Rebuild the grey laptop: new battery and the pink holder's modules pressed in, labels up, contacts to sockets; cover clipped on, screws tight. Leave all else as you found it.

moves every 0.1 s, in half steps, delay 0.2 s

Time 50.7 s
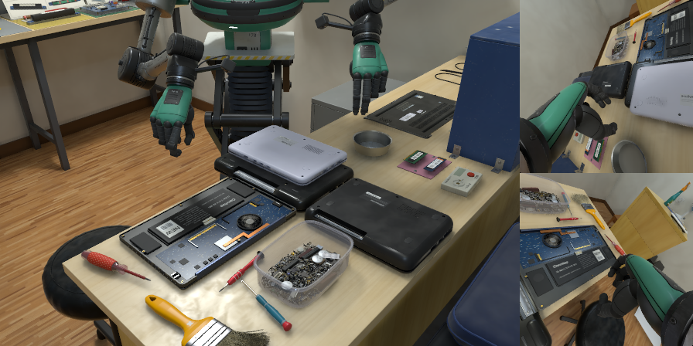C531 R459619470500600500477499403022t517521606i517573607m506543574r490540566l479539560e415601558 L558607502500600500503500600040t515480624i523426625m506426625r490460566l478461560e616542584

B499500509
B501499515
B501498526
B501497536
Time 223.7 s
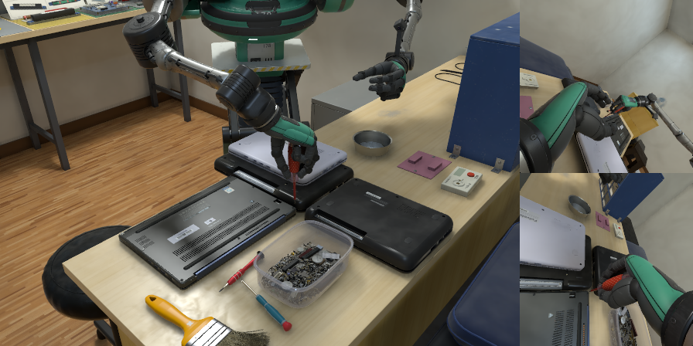C531 R515620448503600497595498531010t516533624i524557625m506558625r490543556l478541551e439567503 L558594508410500456456500590042t515482624i523425626m506425625r490460566l479461560e615562624

R497514497
R494512498
hold
R498502499
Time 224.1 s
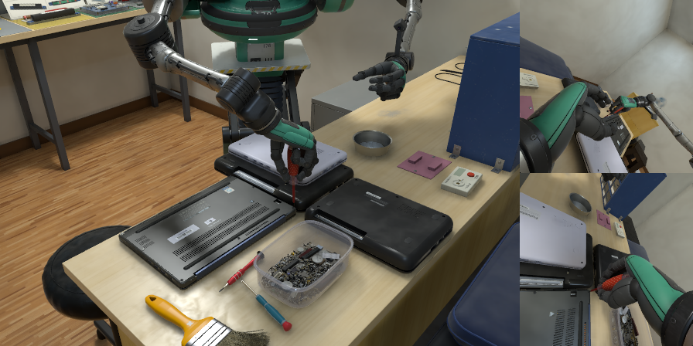C531 R514622448502600497595499531010t516533624i524557625m506558625r490543556l478541551e440567503 L558595508410500456456500590042t515482624i523425626m506425625r490460566l479461560e615562624

R500504500
hold
R500504500
hold
hold
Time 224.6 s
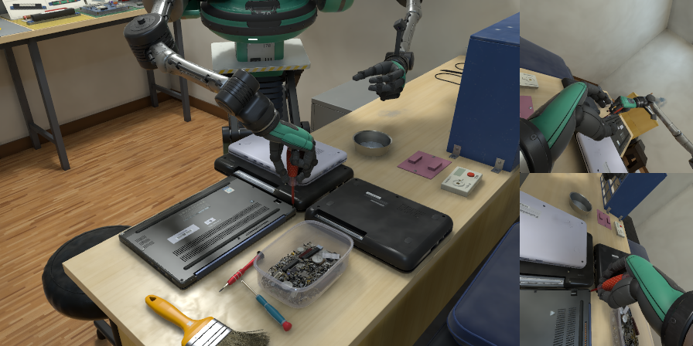C531 R514622448503600496595499531010t516533624i524557625m506558625r490543556l478541551e440567503 L558594509410500456456500590042t515482624i523425626m506425625r490460566l479461560e615562624

R499504502
R500502503
hold
hold
R499502502
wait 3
R499500502
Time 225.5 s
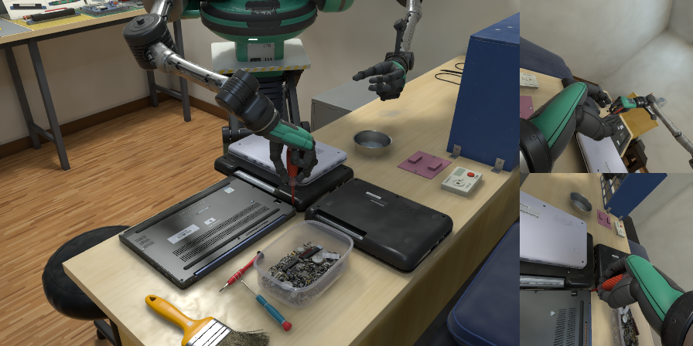C531 R514622448503600496595499531010t516533624i524557625m506558625r490543556l478541551e439568503 L558595509410500456456500590042t515482624i523425626m506425625r490460566l479461560e615562624

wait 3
R500502500500508500500
R502502501500522500500
R499504502500538500500
R499504502500554500500
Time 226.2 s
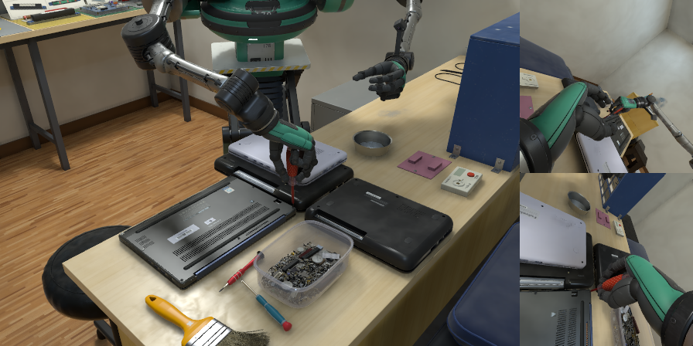C531 R514622448502600496596499527010t516533624i524557625m506558625r490543556l478541551e438568503 L558595509410500456456500590042t515482624i523425626m506425625r490460566l479461560e615562624

R499504502500566500500
R499504502502578501500
R499506502502584501500
R499506502500588500500
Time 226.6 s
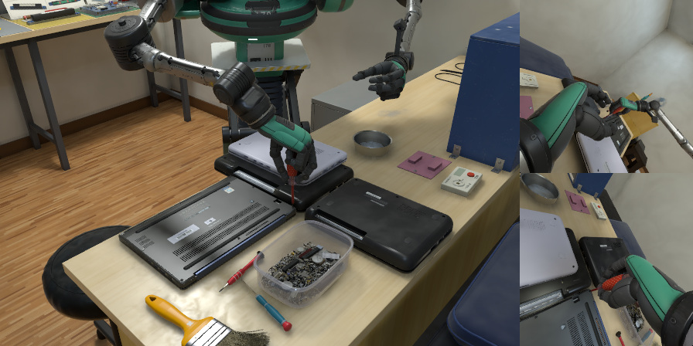C531 R514622448500600496599499486010t516533624i524557625m506558625r490543556l478541551e428569505 L558594509410500456456500590042t515482624i523425626m506425625r490460566l479461560e615562624

R499504502500586500500
R502504501500584500500
R501504498500578500500
R501504498500566500500
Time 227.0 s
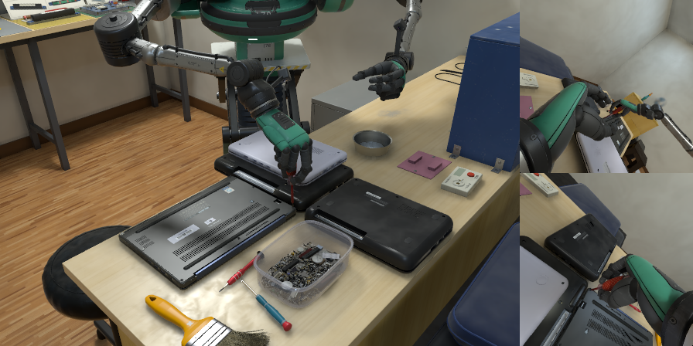C531 R514622448498600497573499431010t516533624i524557625m506558624r490543556l478541551e422567507 L558594509410500456456500590042t515482624i523425626m506425625r490460566l479461560e615562624

R500504500499544502500
R500504500499520502500
R498504499
hold
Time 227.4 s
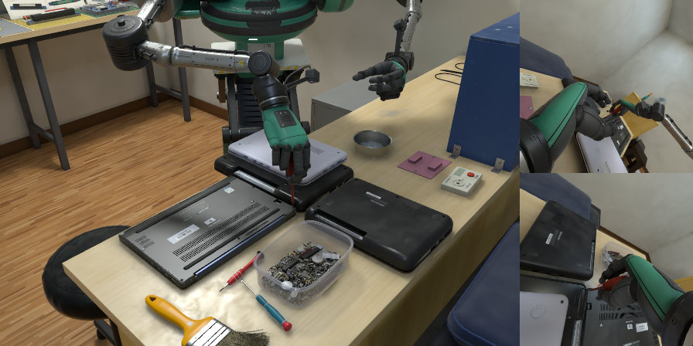C531 R514622449497600497540499408010t516533624i524557625m506558624r490543556l478541551e426569506 L558594509410500456456500590042t515482624i523425626m506425625r490460566l479461560e615562624

hold
R498504499502510501500
R498504499500526500500
R500504500499544502500
R500504500500562503500
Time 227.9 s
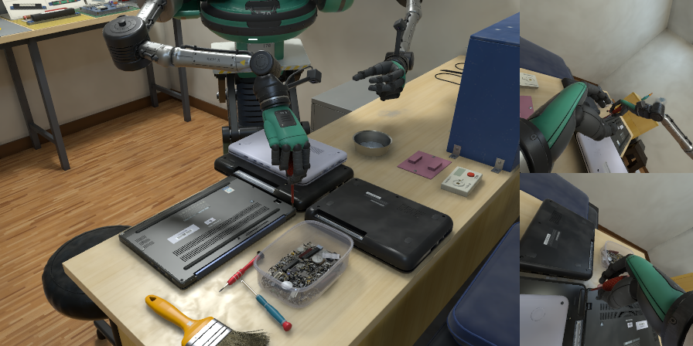C531 R514622448497600497539499408010t516533624i524557625m506558624r490543556l478541551e427569506 L558594509410500456456500590042t515482624i523425626m506425625r490460566l479461560e615562624

R501504498502578501500
R503504497500594500500
R503504500499602502500
R503504500500604503500
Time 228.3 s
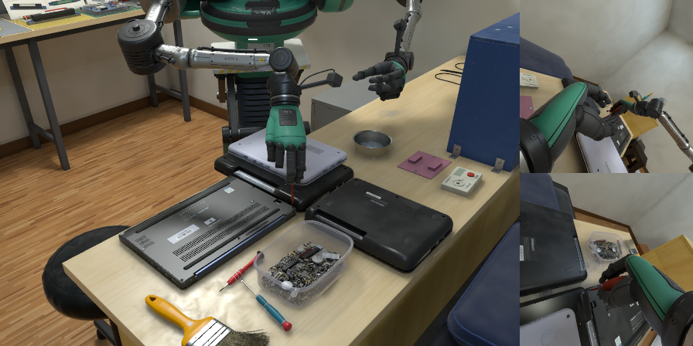C531 R514622448497600499496499400010t516533624i524557625m506558624r490543556l478541551e436572505 L558594509410500456456500590042t515482624i523425626m506425625r490460566l479461560e615562624

R503504500500594503500
R503504500500576503500
R500504500500554503500
hold
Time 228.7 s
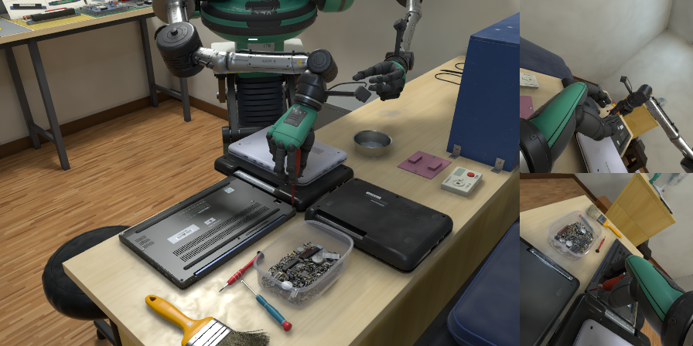C531 R515622448497600502432499427010t516533624i524557625m506558624r490543556l478541551e458573506 L558594509410500456456500590042t515482624i523425626m506425625r490460566l479461560e615562624

R499504502500508500500
hold
hold
R499498502
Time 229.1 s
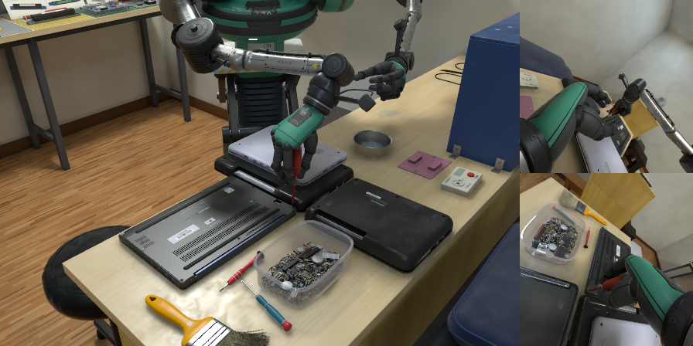C531 R515622448497600502416498445010t516533624i524557625m506558624r490543556l478541551e467572508 L558594509410500456456500590042t515482624i523425626m506425625r490460566l479461560e615562624

R500490500502492501500e488486490
R497490500500454500500e441488478
R494494501501414498500e396496476
R492500504503392500500
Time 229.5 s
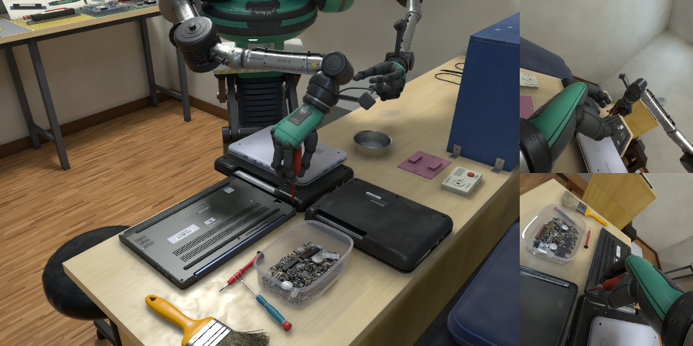C531 R515621448496600502419498441010t516533624i524557625m506558624r490543556l478541551e465571507 L558595508410500456456500590042t515482624i523425626m506425625r490460566l479461560e615562624

R495500503503388500500
R497498503503386500500
R497498500503386500500
R498498499501386498500
